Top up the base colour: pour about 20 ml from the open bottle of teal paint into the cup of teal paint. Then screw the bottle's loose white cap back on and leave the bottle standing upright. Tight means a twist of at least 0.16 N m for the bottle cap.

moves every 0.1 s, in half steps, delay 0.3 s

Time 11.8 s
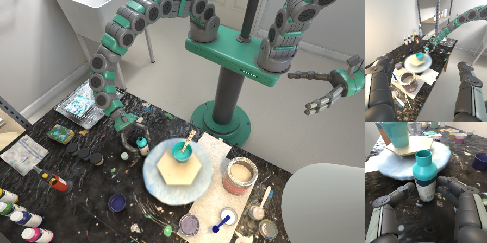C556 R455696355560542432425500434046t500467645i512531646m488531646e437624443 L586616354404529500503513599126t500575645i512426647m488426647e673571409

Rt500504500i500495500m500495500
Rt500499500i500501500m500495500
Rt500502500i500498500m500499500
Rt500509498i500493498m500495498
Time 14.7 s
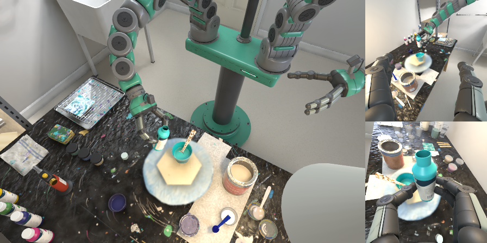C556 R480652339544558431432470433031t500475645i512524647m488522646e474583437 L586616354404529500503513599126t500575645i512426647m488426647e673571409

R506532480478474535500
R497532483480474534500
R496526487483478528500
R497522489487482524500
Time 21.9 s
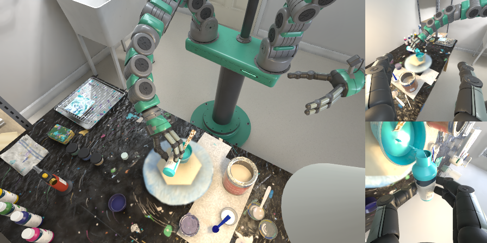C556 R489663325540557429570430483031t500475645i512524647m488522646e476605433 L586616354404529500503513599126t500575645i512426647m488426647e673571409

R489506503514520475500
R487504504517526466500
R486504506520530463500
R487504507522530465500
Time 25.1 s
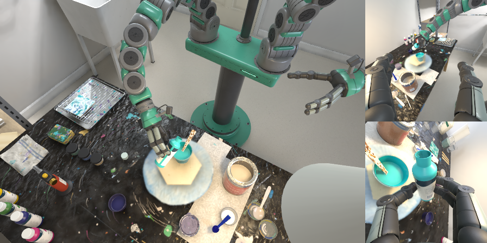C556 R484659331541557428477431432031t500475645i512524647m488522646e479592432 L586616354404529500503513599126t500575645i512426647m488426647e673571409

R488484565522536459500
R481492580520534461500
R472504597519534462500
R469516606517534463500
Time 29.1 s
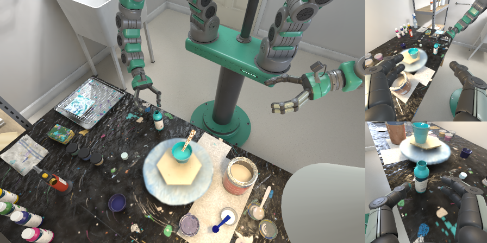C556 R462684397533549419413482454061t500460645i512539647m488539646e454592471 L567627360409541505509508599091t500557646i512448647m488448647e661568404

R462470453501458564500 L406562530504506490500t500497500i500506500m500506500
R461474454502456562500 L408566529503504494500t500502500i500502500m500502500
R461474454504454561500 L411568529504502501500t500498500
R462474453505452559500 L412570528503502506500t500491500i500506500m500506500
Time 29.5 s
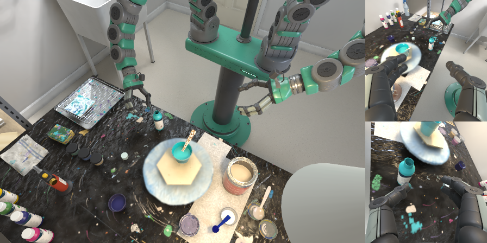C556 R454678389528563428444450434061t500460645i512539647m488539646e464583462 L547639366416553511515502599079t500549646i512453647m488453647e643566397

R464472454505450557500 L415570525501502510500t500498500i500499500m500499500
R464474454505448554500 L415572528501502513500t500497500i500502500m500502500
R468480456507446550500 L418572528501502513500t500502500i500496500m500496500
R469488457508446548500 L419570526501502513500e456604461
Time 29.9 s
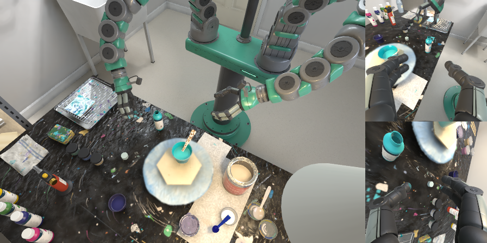C556 R447673380522575438489439422061t500460645i512539647m488539646e470581454 L531652371416552515517499599074t500548646i512456647m488456647e631577387

R473500459508444545500e472524477 L421570525501502513500e449600466
R482514459511442543500e469532471 L422570521501500513500e444598471
R489526460514440540500e471544464 L429568519503500514500e444594477
R493536462515438538500e475552457 L436562518501500516500e445586481
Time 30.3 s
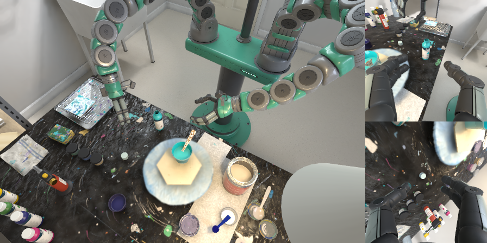C556 R439669370513587452549452427061t500460645i512539647m488539646e468583449 L511669378411543518520499598073t500546646i512455647m488455647e623598378

R495542460515436535500e485548445 L448554512503500514500e449570485
R496544462517436534500e499542434 L459542507503498511500e456552490
R496544462520436531500e506548429 L472532503501498507500e468534493
R499542465521438527500e511556431 L483518503500500506500e480520497
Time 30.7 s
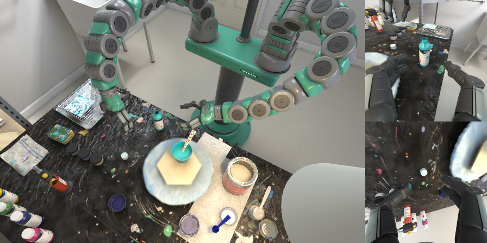C556 R437674363506593464583475450061t500460645i512539647m488539646e461592441 L497681382408534520521500598074t500546646i512454647m488454647e610618372

R497538469518446524500e509566441 L493508501e492510500
R499534476515456519500e506572455 Le499504501
R499520482510468513500
R500512489507480507500 L500500500
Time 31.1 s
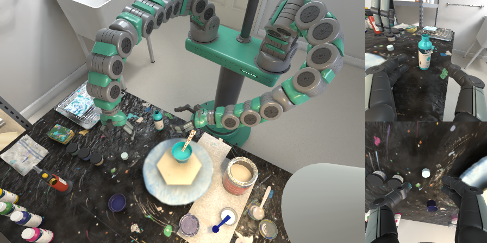C556 R436684354498598480600502498061t500460645i512539647m488539646e461603427 L491688383406527520521500598074t500546646i512454647m488454647e603626371

R501508496504490504500
hold
R500500500
hold
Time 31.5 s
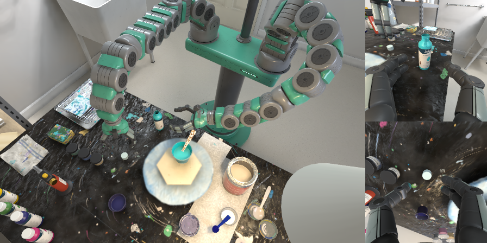C556 R435688351494599487598509519061t500460645i512539647m488539646e462616420 L490688383406527520520500598074t500546646i512454647m488454647e603626371

Rt500502500i500498500m500498500 Lt500499500i500502500m500502500
R499506499t500505500i500495500m500495500 L494504500t500493500i500507500m500507500
R499516499 L484508501t500499500i500501500m500501500e479500498
R499530496t500505500i500495500m500495500 L469512505t500493499i500505500m500505500e459500498
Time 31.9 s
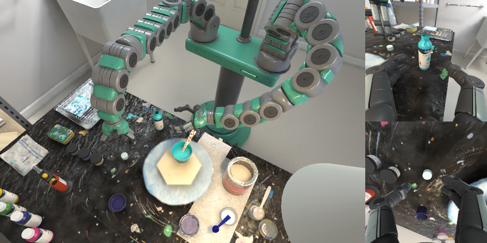C556 R435688351493599487597510520061t500460645i512539647m488539646e462616419 L490688383406527520520500598074t500546646i512454647m488454647e602626371

R499542493t500505500i500495500m500495500 L455518508t500498500e441502499
R497552491t500505500i500495500m500495500 L448520507t500496500i500505500m500505500e431502501
R496554493t500502500i500498499m500498500 L446518508t500499500i500501500m500501500e426500502
R497546494t500507499i500494499m500494499 L453514507t500492499i500505499m500505499e433498504
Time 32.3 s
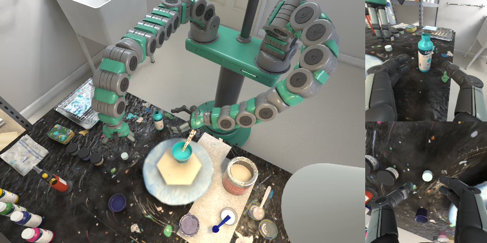C556 R435692350493599486597510520051t500465645i512534647m488534647e462618419 L486690383406528520521500598066t500541646i512458647m488458647e598626370

R499534496t500501500i500498500m500499500 L462512504t500498500i500502500m500502500e446498502
R500522497t500507499i500494499m500495499 L473508504t500495499i500504499m500504499e465500504
R500514497t500498500i500501500m500501500 L483506506t500502500i500501500m500501500e482502504
hold
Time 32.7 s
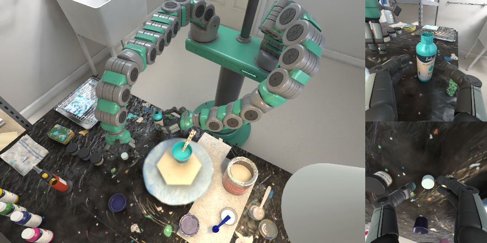C556 R434702349493599487598510520044t500469645i512530646m488530646e461626417 L476694385406527520521500598059t500538646i512462647m488462647e582626370

R500502500t500497501
Lt500501500
Rt500501501i500498501m500499501 Lt500498500i500502500m500502500
Rt500505500i500496500m500496500 Lt500495500i500505500m500505500
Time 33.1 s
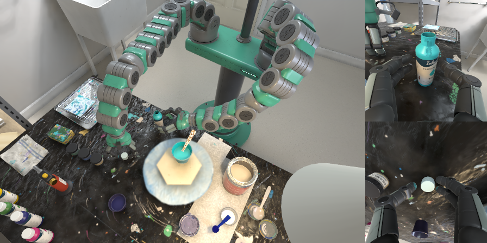C556 R434705348493599487597510520040t500471645i512528646m488528646e461629416 L472695385406527520520500598055t500537645i512464646m488464646e577626371

Rt500505500m500496500
Rt500505500i500495500m500495500 Lt500495500i500505500m500505500
Rt500505500i500495500m500496500 Lt500495500i500505500m500505500
Rt500505500m500496500 Lt500495500i500505500m500505500
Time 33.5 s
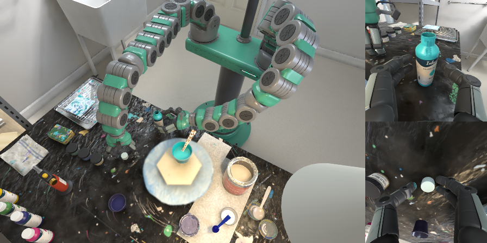C556 R434705348493599487598510520037t500472646i512527647m488527646e461629417 L472695385406527520520500598051t500535645i512467646m488467646e577626371

Rt500505500i500495500m500495500 Lt500495500i500505500m500505500
Rt500505500i500495500 Lt500495500i500505500m500505500
Rt500505500i500495500m500496500 Lt500495500i500505500m500505500
Rt500501500i500498500m500500501 Lt500501500i500505500m500499500
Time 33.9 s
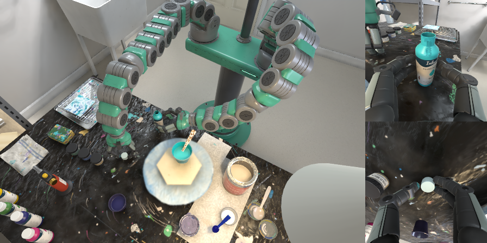C556 R434705348493599487597510520027t500478646i512522646m488523646e461629417 L472695385406527520520500598040t500529645i512472646m488472646e577626371

Rt500506498i500496499m500496499 Lt500496499i500502500m500502500
Rt500513495i500491497m500491497 Lt500489497i500506498m500507498
Rt500514494m500490496 Lt500482494i500510496m500513496
Rt500511496 Lt500482494i500512496m500514496
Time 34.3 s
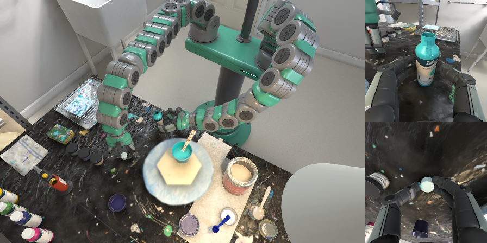C556 R434705348493599486597510520022t500480646i512519647m488521647e461629417 L472695385406527520520500598036t500528646i512475647m488474647e577626371

Rt500512496i500489497m500489497 Lt500482494i500513496m500514496
hold
Rt500512495i500489496
Rt500513495
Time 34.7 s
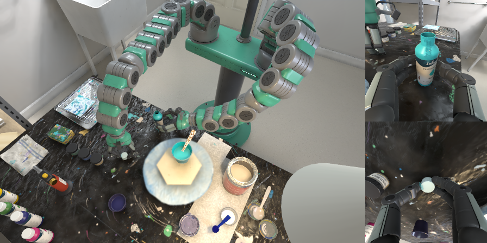C556 R434705348493599487597510520019t500483645i512519647m488520646e461629417 L472695385406527520520500598033t500525645i512476646m488475646e577626371

Rm500489496
Rt500514494i500489496
hold
hold
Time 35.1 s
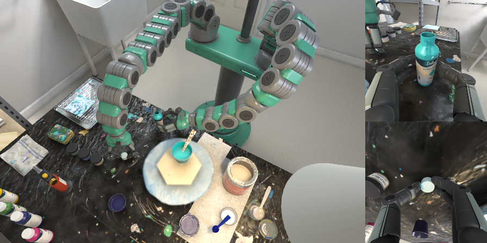C556 R434705348493599486597510520019t500482645i512518647m488519647e461629417 L472695385406527520520500598033t500525645i512476646m488475646e577626371

Rm500488496
Rt500515494i500488496
hold
hold
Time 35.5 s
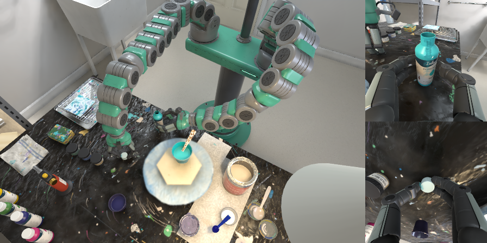C556 R434705348493599486597510520019t500483645i512518646m488519646e461629417 L472695385406527520520500598033t500525645i512476646m488475646e577626371

Ri500487495m500487495
Rt500516493
hold
hold
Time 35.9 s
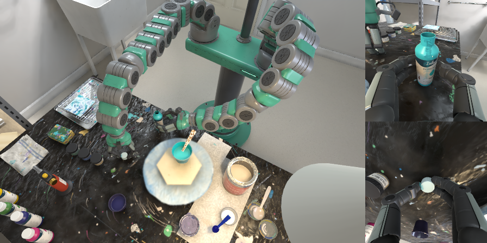C556 R434705348493599486597510520019t500483645i512518647m488519646e461629417 L472695385406527520520500598033t500525645i512476646m488475646e577626371

hold
R501492501
R503482503
R506466506
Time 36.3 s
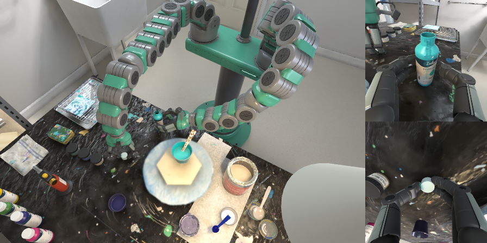C556 R434705348493599486597510520018t500483645i512518646m488519646e461629417 L472695385406527520520500598033t500525645i512476646m488475646e577626371

R508452509
R515436516500502500500
R521426524501504499500
R528420531501504499500
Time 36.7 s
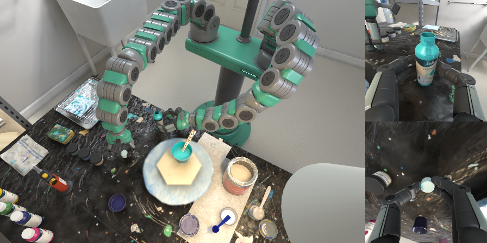C556 R435700349493599486597510520018t500483645i512518646m488519646e462625417 L472695385406527520520500598033t500525645i512476646m488475646e577626371

R535422536501504499500
R538420539500506500500
R541424541501506499500
R545434546501506499500e551422534
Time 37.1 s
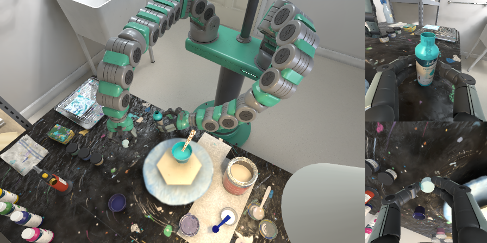C556 R440685355492599486598510518018t500483645i512518646m488519646e465609422 L472695385406527520520500598033t500525645i512476646m488475646e577626371

R546444547501506499500
R549460550501506499500
R553470554501506499500
R557482558503504500500
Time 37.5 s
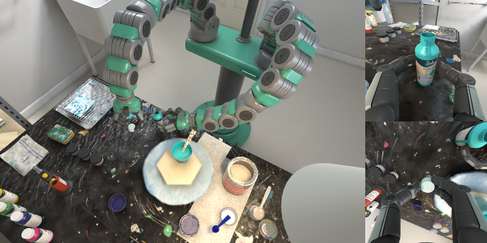C556 R449670364491599487599510513018t500483645i512518646m488519646e476589430 L472695386406527520521500598033t500525645i512476646m488475646e577626371

R560492561503504500500
R557498558501504499500
R548498549501504499500
R536502534503504500500
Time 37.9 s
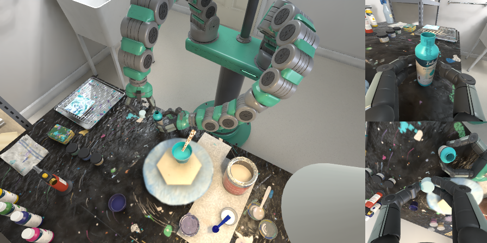C556 R460664376491599487599510509018t500483645i512518646m488519646e493575436 L472695385406527520521500598033t500525645i512476646m488475646e577626371

R525500523
R511500511
R503500503
R500502500501500499500
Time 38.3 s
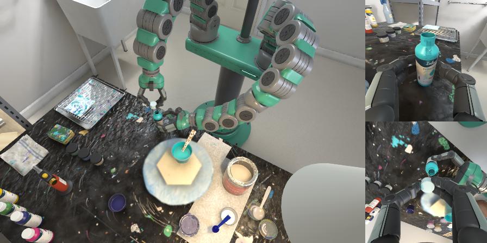C556 R469664385491599487599510506018t500483645i512518646m488519646e508569441 L472695385406527520520500598033t500525645i512476646m488475646e577626371

hold
R500500500
hold
hold
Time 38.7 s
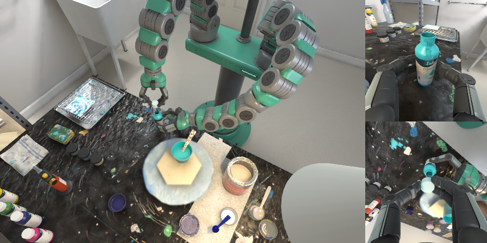C556 R470664386491599488599510506018t500483645i512518646m488519646e509569442 L472695385406527520520500598033t500525645i512476646m488475646e577626371

hold
hold
R500508500
R501518499
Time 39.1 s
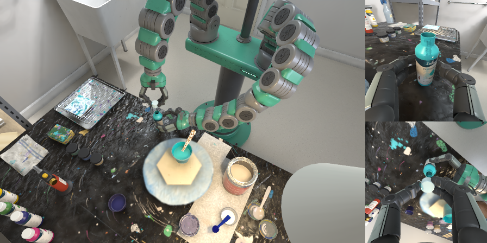C556 R470664386491599488599509506018t500483645i512518646m488519646e509569442 L472695385406527520520500598033t500525645i512476646m488475646e577626371

R501530499
R501538499499500501500
R501538501
R501534501
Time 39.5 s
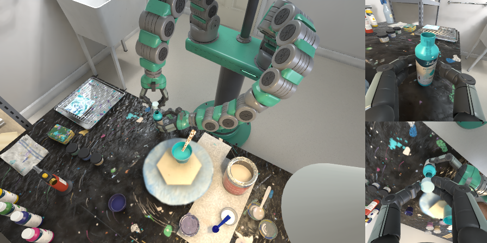C556 R470667386491599488599509506018t500483645i512518646m488519646e509570441 L472695385406527520520500598033t500525645i512476646m488475646e577626371

R501526499
R501518499
R500512500
R500508500
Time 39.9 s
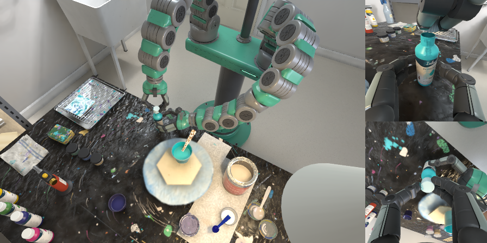C556 R470674386491599488599510506018t500483645i512518646m488519646e509573439 L472695385406527520520500598033t500525645i512476646m488475646e577626371

hold
R500500500
hold
hold
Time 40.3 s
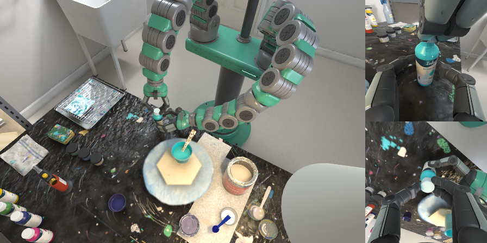C556 R471677386491599488599510506018t500483645i512518646m488519646e509575438 L472695385406527520520500598033t500525645i512476646m488475646e577626371

hold
hold
hold
R500504500
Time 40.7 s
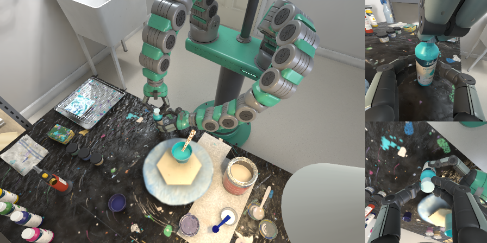C556 R471677386491599488599510506018t500483645i512518646m488519646e509575438 L472695385406527520520500598033t500525645i512476646m488475646e577626371

R500508500
R500508500
R500506500500502500500
R500504500500516500500
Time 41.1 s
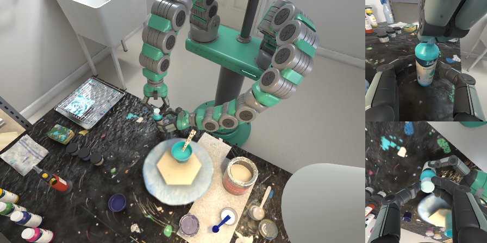C556 R471678386491599488599510506018t500483645i512518646m488519646e509575438 L472695385406527520520500598033t500525645i512476646m488475646e577626371

R501504501500532500500
R503504500500552500500
R501502499500570500500
R501504499500586500500
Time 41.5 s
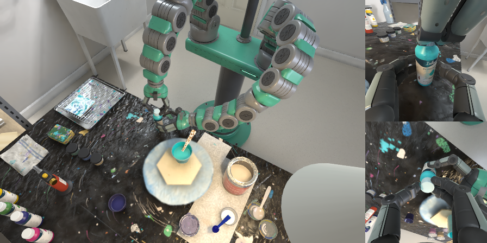C556 R471678386490599488599510499018t500482645i512517646m488519646e509576438 L472695385406527520520500598033t500525645i512476646m488475646e577626371

R501504499500596500500
R504502499500598500500
R501504499500600500500
R501504499500602500500
